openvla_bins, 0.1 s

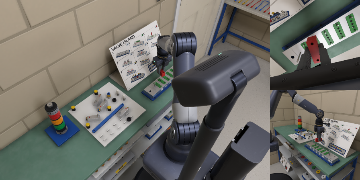R 161 -119 1394, 0 64 76, 86 -40 33, 21. Base. Camera 1904, 0 -65 -76

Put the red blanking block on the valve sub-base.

137 131 138 128 117 115 0 128 128 128
